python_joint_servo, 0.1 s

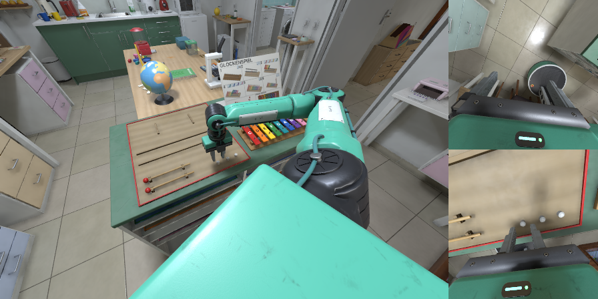R joints 58 74 -69 129 -103 87 75, 421 -346 56, 0 0 -100, -38 -93 0, 32. L joints -6 115 18 114 117 -90 29, 442 446 318, 0 0 -100, 0 -100 0, 110. Torso joints 570. Base. Head -46 48. Camera 108 -56 579, 46 -48 -75, -72 -69 0
right.servo_j([1.006, 1.296, -1.204, 2.245, -1.798, 1.524, 1.316])
right.gripper.move(0.032)
left.servo_j([-0.108, 2.001, 0.321, 1.987, 2.041, -1.569, 0.511])
left.gripper.move(0.110)
torso.move(0.570)
base.move(0.000, 0.000, 0.000)
head.move(-0.808, 0.840)

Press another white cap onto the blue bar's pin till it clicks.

right.servo_j([0.992, 1.291, -1.211, 2.241, -1.814, 1.508, 1.318])
